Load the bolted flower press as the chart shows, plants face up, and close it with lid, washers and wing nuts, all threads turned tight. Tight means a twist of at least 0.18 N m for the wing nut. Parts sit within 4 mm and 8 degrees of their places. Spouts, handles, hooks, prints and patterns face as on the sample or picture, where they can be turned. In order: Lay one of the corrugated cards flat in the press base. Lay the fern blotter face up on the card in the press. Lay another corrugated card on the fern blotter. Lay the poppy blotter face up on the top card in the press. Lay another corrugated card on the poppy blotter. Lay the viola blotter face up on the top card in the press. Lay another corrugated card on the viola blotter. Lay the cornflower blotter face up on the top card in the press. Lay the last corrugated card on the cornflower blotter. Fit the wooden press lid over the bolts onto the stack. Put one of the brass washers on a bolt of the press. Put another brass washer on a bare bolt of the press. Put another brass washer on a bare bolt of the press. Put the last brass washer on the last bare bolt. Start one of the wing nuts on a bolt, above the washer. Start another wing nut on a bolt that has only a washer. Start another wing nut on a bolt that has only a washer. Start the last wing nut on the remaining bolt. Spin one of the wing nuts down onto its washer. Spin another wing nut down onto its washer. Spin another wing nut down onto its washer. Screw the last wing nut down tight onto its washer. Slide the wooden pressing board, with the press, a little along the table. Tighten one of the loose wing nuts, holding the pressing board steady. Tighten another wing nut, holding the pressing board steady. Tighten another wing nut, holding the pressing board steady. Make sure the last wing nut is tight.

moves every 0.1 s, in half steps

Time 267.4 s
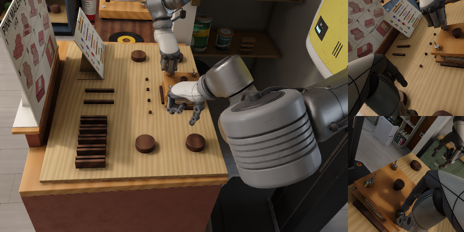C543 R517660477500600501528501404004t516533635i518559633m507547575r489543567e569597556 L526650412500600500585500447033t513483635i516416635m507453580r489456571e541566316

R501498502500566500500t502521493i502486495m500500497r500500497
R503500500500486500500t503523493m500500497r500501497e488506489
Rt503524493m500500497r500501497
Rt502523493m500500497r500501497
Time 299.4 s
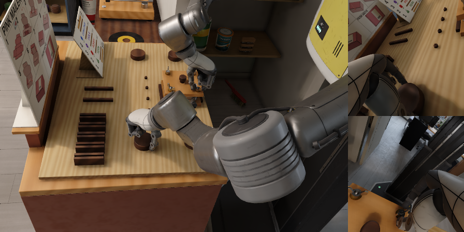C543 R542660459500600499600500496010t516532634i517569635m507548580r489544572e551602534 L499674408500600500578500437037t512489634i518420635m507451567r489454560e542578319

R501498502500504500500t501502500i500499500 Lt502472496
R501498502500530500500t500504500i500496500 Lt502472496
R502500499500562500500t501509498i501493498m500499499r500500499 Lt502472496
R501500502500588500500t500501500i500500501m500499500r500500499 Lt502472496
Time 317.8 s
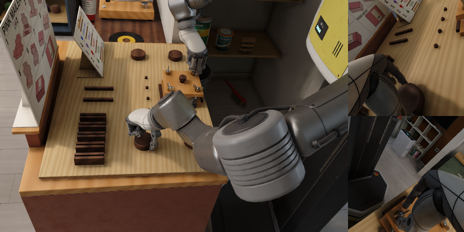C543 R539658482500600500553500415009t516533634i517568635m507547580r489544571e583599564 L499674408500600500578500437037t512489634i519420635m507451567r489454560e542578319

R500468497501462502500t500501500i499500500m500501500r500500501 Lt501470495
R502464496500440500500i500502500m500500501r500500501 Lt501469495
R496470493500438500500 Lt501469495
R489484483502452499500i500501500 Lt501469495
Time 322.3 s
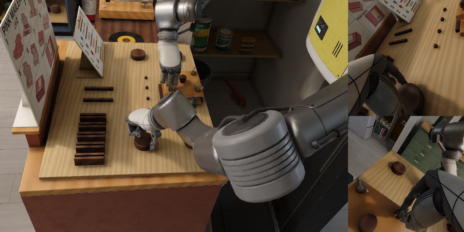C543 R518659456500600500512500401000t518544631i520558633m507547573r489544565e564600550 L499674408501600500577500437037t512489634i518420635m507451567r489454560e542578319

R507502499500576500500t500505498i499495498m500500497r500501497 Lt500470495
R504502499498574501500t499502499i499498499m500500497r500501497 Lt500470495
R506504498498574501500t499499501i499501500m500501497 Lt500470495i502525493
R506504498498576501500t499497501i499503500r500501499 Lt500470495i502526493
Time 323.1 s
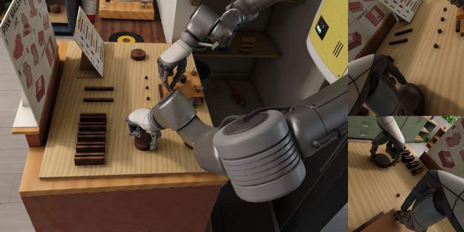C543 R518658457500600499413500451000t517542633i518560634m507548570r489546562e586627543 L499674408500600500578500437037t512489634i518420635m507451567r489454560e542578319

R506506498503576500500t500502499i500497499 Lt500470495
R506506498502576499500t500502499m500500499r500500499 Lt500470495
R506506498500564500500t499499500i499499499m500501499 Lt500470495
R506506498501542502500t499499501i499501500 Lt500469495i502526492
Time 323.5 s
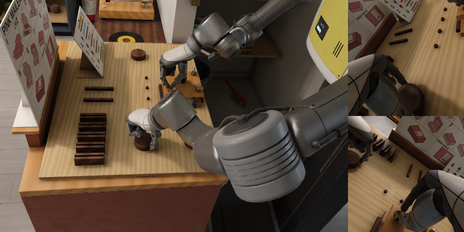C543 R518659457500600499400500494000t517542632i518560634m507548570r489546562e591640527 L499674408501600500578500437037t512489634i518421635m507451567r489454560e541578319

R506506498503522500500t499500500i499500500m500500501r500500501 Lt500469495
R506506498502510499500t500503499i500497499m500499500r499500500 Lt500469495i502525493
R503506497t500502499m500500499 Lt501469495
Rt499502500r500501498 Lt501468495i502527492
Rt500503499m500501498 Lt501468495
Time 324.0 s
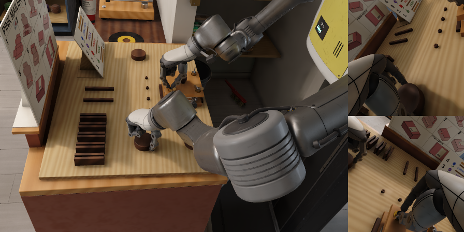C543 R518659457500600500400500504000t517542632i519560634m507548569r489546562e591641523 L499674408500600500578500437037t512489634i518421635m507451567r489454560e541578319

R504506499500518500500t500504499i500496499 Lt501468495i502526493
R504506499500548500500t500504499 Lt501468495
R506506498502552499500t500503499i499497499 Lt501468495i502527492
R505506496503528500500t500503499i499499499 Lt500468495
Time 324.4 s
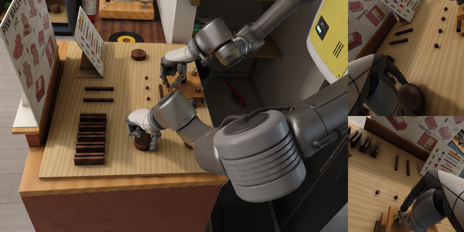C543 R518659457500600500404500527000t517542632i519559634m507549568r489547560e591645514 L499674408500600500578500437037t512489634i519421635m507451567r489454560e542578319

Rt500501500i499499500 Lt501468495i501527492
R504506499t500501500i499500500m500500501 Lt501468495
Rt500503500i499498500 Lt501468495
R504506499500518500500t500502500i499499500 Lt501468495i502526493
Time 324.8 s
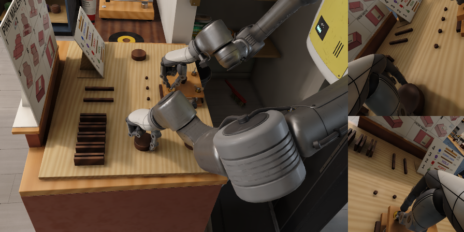C543 R518659457500600500405500530000t517541632i519559634m507549568r489547560e591645513 L499674408500600500578500437037t512489634i518421635m507451567r489454560e541578319

R504506499500548500500t500501500i499500500r500500501 Lt501468495i502525493
R504508499502552499500t499499500i498502500m500499501r500499502e492514437 Lt501468495i502526492
R503508497502530499500t499498500i498503500m500499503r500499503 Lt501468495i502527492
Rt499497501i497504501m500499504r500498503 Lt501469495i501526492
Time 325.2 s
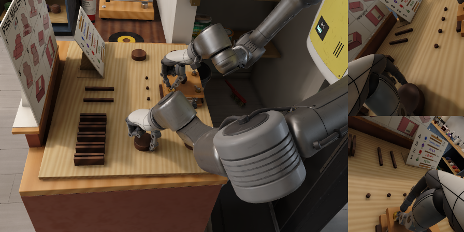C543 R518658457500600500416500554000t517540633i520559634m507548570r489546562e590648504 L499674408500600500578500437037t512489634i519421635m507451567r489454560e541578319

Rt499499501i497504501m500499504r500499503 Lt501468495i501527492
Rt500503500i498500500m500500502 Lt501468495
R503508497503492500500t500502500i499501500 Lt501468495i502525493
R505508496503468500500t499498501i498504501m500500503r500499503 Lt501468495i502524493
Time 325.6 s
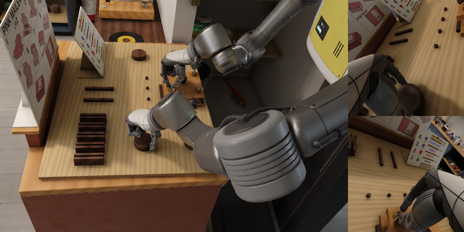C543 R518658457500600500414500550000t517541633i520559634m507547573r489545565e590647505 L499674408500600500577500437037t512489634i517421635m507451567r489454560e541578319

R506508498500450500500t498493501i498508501m500500506r500499505 Lt501468495
R503508500500446500500t498490502i498509502m500500506r500499505 Lt501468495i502526493
R503506500500458500500t498489502i498507501m500500502e502480556 Lt501468495
R503506500500480500500t498488502i498503500m500500501 Lt501468495
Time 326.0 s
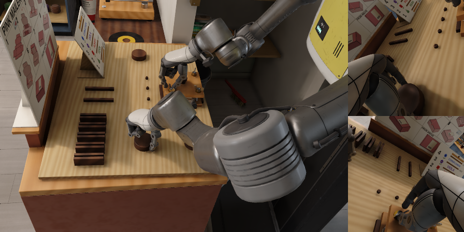C543 R519659457500600500401500517005t516537633i517569636m507547579r489543571e591644517 L499674408501600500577500436037t512489634i517421635m507451567r489454560e541578319

R503504500t498490502 Lt501468495i503525493
Rt500498500 Lt501468495
Rt500502499 Lt501469495i502526492
R503492500500492500500t501504499i500499500 Lt501468495i501527492
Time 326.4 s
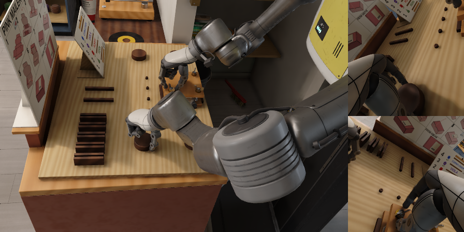C543 R519660456500600500401500515012t515530634i516569635m507547580r489543571e591644519 L499674408500600500578500437037t512489634i519421635m507451567r489454560e542578319

R503482500500476500500 Lt501468495
R501474502500456500500 Lt501468495
R501474502500436500500 Lt501468495i502526493
R503480503500418500500e481434599 Lt501468495
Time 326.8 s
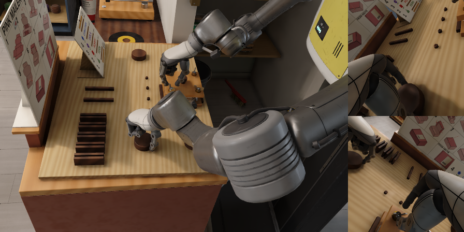C543 R519655456500600501401500484009t516532634i516568635m507547580r489543571e589638528 L499674408501600500577500437037t512489634i518421635m507451567r489454560e541578319

R501490502497404500500 Lt501468495
R501496502497398500500 Lt501468495i502526492
R501498502497398500500 Lt501468495i502527492
R501498502497398500500 Lt501468495
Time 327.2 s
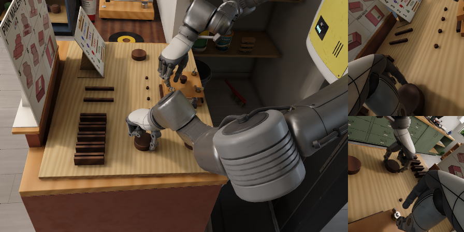C543 R519654456499600502438501422009t516532634i516568635m507547580r489543571e581618548 L499674408500600500577500437037t512489634i518421635m507451567r489454560e542578319

R501496502497398497500e428396536 Lt501468495
R501496502497398497500 Lt501468495
R502496499497398497500 Lt501468495
R500496497499398498500e418458461 Lt501468495
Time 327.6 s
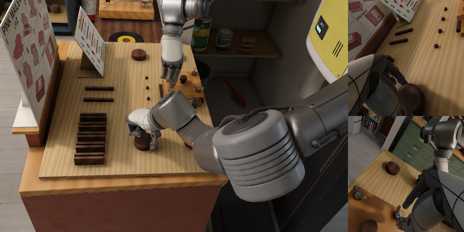C543 R519655457499600501509501400009t516532634i516568635m507547580r489543571e565599552 L499674408500600500577500437037t512489634i518421635m507451567r489454560e542578319

R500494497499396498500 Lt501468494i502526492
R502496499499396498500 Lt501468495
R502496499500396497500 Lt501468495
R503496497502398499500 Lt501468495
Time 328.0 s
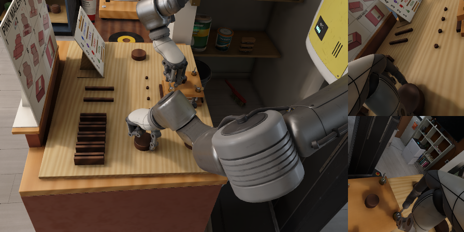C543 R519654457499600499569500428009t516532634i516568635m507547580r489543571e550595539 L499674408501600500578500437037t512489634i519421635m507451567r489454560e541578319

R502496496502398499500 Lt501468495
R502498499502420499500 Lt501468494
R502498499502460499500 Lt501468495
R503498500503488500500 Lt501468495i501525493
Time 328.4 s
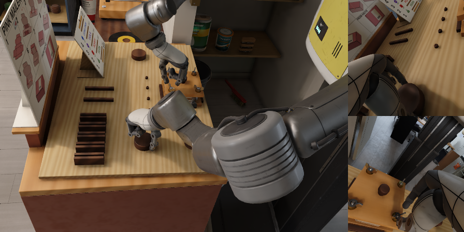C543 R519654456500600499599500484009t516532634i516568635m507547580r489543571e542593527 L499674408501600500578500437037t512489634i519421635m507451567r489454560e541578319

Lt501469495i501524493
Lt501469495
R502506499 Lt501469495i501525493
R503518497 Lt501469495
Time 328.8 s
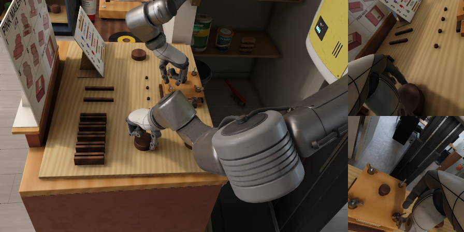C543 R519654456500600500599500485009t516532634i516568635m507547580r489543571e541593527 L499674408501600500578500437037t512489634i518420635m507451567r489454560e542578319

R504526499 Lt501469495i502524493
R504524499 Lt501469495
R503516500 Lt501469495i502525493
R503506500 Lt501469495i501526493
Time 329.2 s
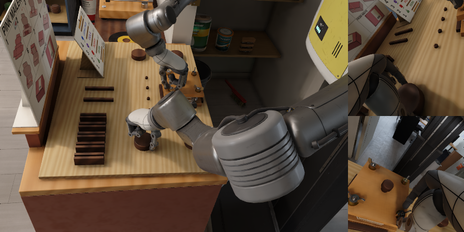C543 R520660456500600500599500485009t516532634i516568635m507547580r489543571e542596526 L499674408501600500577500437037t512489634i518420635m507451567r489454560e542578319

Lt501469495i501525493
Lt501469495i502524493
Lt501469495
R502498499500516500500t500502500i500498500 Lt501469495i502525493
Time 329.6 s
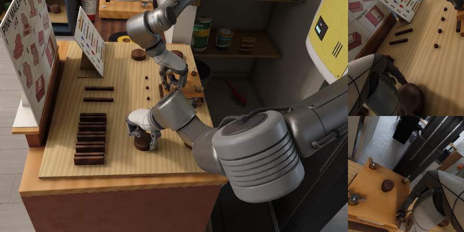C543 R520660456500600500599500485009t516532634i516568635m507547580r489543571e542596526 L499674408501600500577500437037t512489634i518420635m507451567r489454560e541578319

R502498499500544500500t500503500i500497500 Lt501469495i501526493
R503500500500562500500t500503500 Lt501470495i501525493
R504500502500568500500t500507498i501494498m500500499e536508546 Lt501469495
R503498500500562500500t501516495i502485495m500500497r500500497 Lt501469495
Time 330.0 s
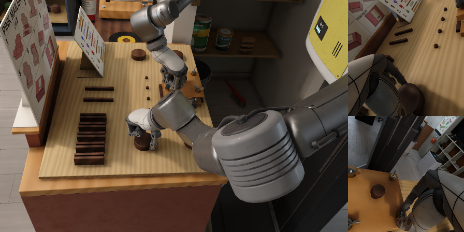C543 R519660456500600501582500443008t516532634i517565635m507547579r489543571e548597534 L499674408501600500577500437037t512489634i518420635m507451567r489454560e542578319

R501498502500548500500t502522493i503481493m500500496 Lt501469495
R503498503497530500500t503527491i503479492r500500497 Lt501469495
R503500503497516500500t503527491m500500497r500500497 Lt501469495i502524493
R503498500503494500500t503528491m500500497r500500497 L502498499500500500500t501469495
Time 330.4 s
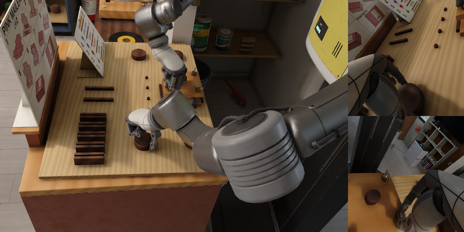C543 R519660455500600500573500432008t515531635i519562634m507547575r489543566e552598538 L499674408501600500577500437037t512489634i518420635m507451567r489454560e542578319

Rt503528491m500500497r500500497 Lt501469495
R500498500500502500500t503528491m500500497r500501497 Lt501470495i502526493
R501498502t503528491i502481492m500500497r500501497 Lt501470495
Rt503528491m500500497r500501497 Lt501470495i502525493
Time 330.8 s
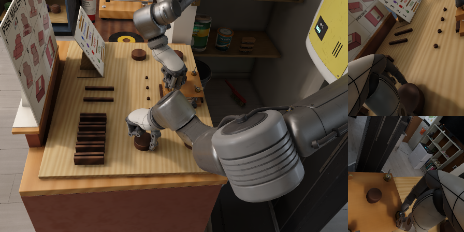C543 R519660455500600501576500435007t515531635i519562635m507547571r489544563e550598536 L499674408501600500577500436037t512489634i518420635m507451567r489454560e541578319

R501498502500494500500t503526492i502483493m500500499r500500499 Lt501470495
R501498504498472501500t501516496i500492497m500500502r500499504 Lt501470495
R501500504497456500500t501504499i499503500m500500505r500498507 Lt501471496i501524494
R504500502500448500500t500498500i498507501m500498506r500498507 L503498500t501472496i501523494
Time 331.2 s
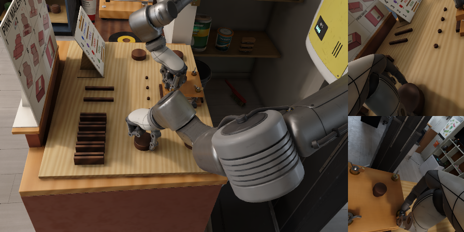C543 R519660456500600499590500457005t516534634i518564634m507547574r489543567e547597533 L499674408501600500577500436037t512489634i518420635m507451567r489454560e541578319

R504498499500460500500i498508501m500498505r500500506 Lt501472496
R503498500500482500500m499499504r500501503 Lt501471496i502525493
Ri499502500 Lt501471496
Rm500501502 Lt501471495i501525493
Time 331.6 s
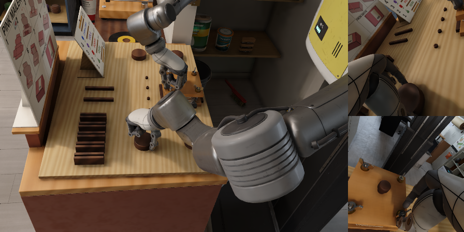C543 R519660456500600499595500469010t515532635i516570635m507546579r489543571e545597529 L499674408501600500577500436037t512489634i519420635m507451567r489454560e541578319

Ri500499500 Lt501471496
R502490499t500501500m500501501 Lt501471495
R503478500500504500500 Lt501471496i502524494
R501470502500506500500i500499500 Lt501471496
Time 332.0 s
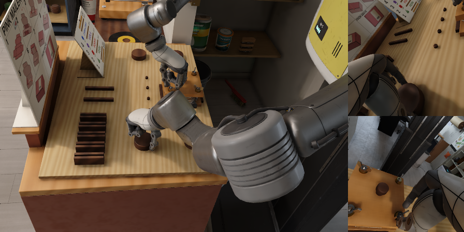C543 R519657456500600499594500467009t516533635i516569635m507547580r489543571e545596530 L499674408501600500577500436037t512489634i518420635m507451567r489454560e541578319

R501466502 Lt501471495
R501474507500506500500 Lt501471496i502526493
R501488520500516500500 Lt501471496i501526493
R501496538500526500500 Lt501472496i501523494
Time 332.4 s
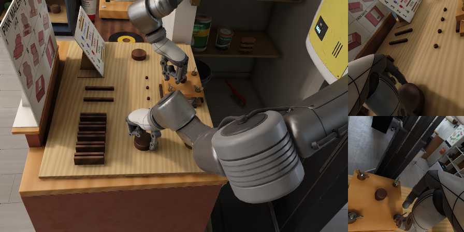C543 R519653459500600500591500459009t516533635i516569635m507547580r489543571e546593533 L499674408501600500577500436037t512489634i518420635m507451567r489454560e541578319

R497498559500528500500 Lt501472496i501524494
R496500573500528500500 Lt501471496i502526493
R496500576500526500500e539482553 Lt501471496
R497502565500526500500 Lt501471496
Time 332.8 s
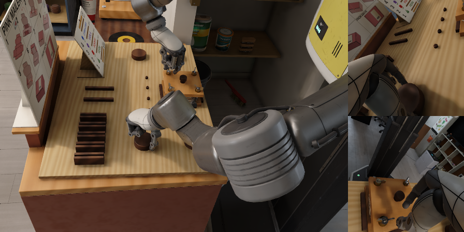C543 R517653475500600500581500441009t516533635i516569635m507547580r489543571e554591546 L499674408501600500577500436037t512489634i518420635m507451567r489454560e542578319

R499508545500528500500 Lt501470495
R500510526500522500500 Lt501470495i502527492
R500504510 Lt501470495
Lt501470495i502526492
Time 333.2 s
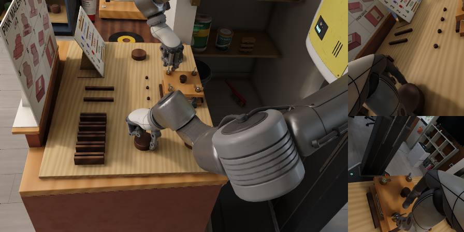C543 R517655479500600499573500431009t516533635i516569635m507547580r489543571e559590551 L499674408501600500577500436037t512489634i518420635m507451567r489454560e542578319

Lt501470495
Lt501470495i501525493
Lt501470495
Lt501470495
R502508499 Lt501470495
R502518499502500499500 Lt501470495
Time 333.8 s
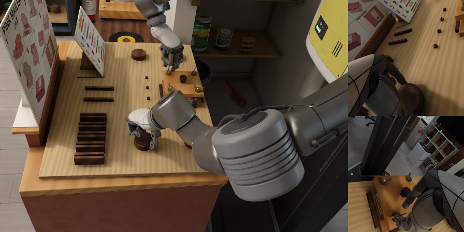C543 R517655479500600499573500431009t516533635i516569635m507547580r489543571e559590551 L499674408501600500577499436037t512489634i517420635m507451567r489454560e541578319

R503522500 Lt501470495
R503520500 Lt501470495
R502512499 Lt501470495
Lt501470495
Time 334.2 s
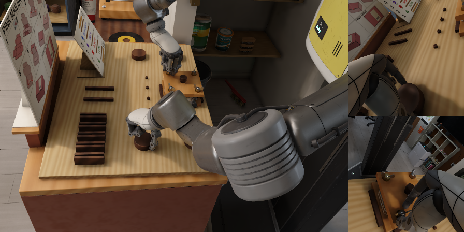C543 R517660479501600500573500431009t516533635i516569635m507547580r489543571e559593550 L499674408501600500577499436037t512489634i517420635m507451567r489454560e541578319

Lt501470495
Lt501470495
R503498500501504502500t500502500i500498500 Lt500470495
R503498500501528502500i500499500 Lt500470495
R503498497500556500500t501509498i501492498m500500499r500500499 Lt500470495
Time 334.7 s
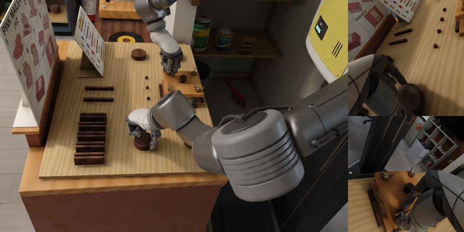C543 R517660479500600501570501429008t516534635i517568636m507547580r489543571e561593552 L499674408501600500577499436037t512489634i517420635m507451567r489454560e541578319

R503498497498568501500t502517495i503484495m500500497r500500497 Lt500470495
R502498499498568501500t502522492i503481493m500500496r500500497 Lt500470495
R504498499498556501500t502517494i502489496r500500497e539498528 Lt500469495i502526493
R504498499498540501500t501515495i500491497m500500497r500500497 Lt500469495
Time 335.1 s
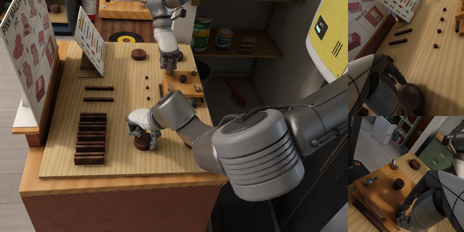C543 R516660479500600501527501404004t516534635i519562634m507547576r489543568e570592559 L499674408501600500577499436037t512489634i517420635m507451567r489454560e541578319

R504498499499524498500t502516495m500500497r500500497 Lt500469495i502525493
R502498499500500500500t502517495m500500497r500500497 L502498499500500500500t500470495
Rt502517495i499492497m500500497r500501497 Lt500470495
Rt502517495m500500497r500501497 Lt500470495
